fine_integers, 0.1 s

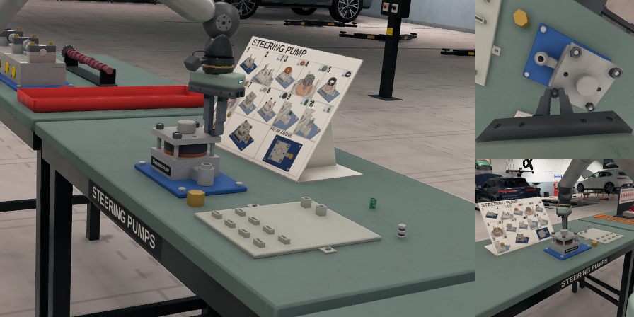R 602 -4 107, 0 0 -100, -49 87 0, 16. Base. Camera -182 -1392 460, 50 83 -25, 86 -50 7
60203,-364,10737,-7967,30357,9,1558,0,0,0

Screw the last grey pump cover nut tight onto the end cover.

60126,-428,10741,-8099,30321,9,2758,1,14,-1
